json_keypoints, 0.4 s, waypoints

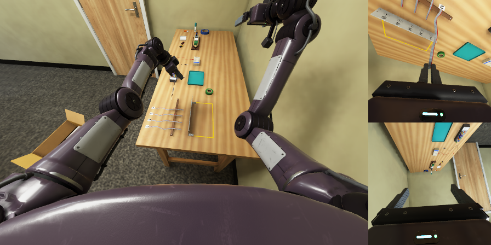R 746 -288 522, 86 7 -50, -5 100 4, 110. L 742 9 272, 12 -56 -82, 97 24 -2, 7. Camera 129 -2 720, 55 -1 -84, -1 -100 0
{"right": {"points": [642.8, -296.1, 582.0, 749.8, -352.9, 519.1, 742.8, -223.2, 524.5]}, "left": {"points": [727.3, 76.1, 371.0, 755.1, 12.3, 272.2, 728.6, 5.8, 272.7]}}

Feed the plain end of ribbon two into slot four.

{"right": {"points": [642.7, -296.0, 587.5, 749.8, -352.8, 524.8, 742.8, -223.1, 530.1]}, "left": {"points": [726.7, 76.6, 375.2, 755.2, 12.3, 277.0, 728.0, 5.9, 277.2]}}
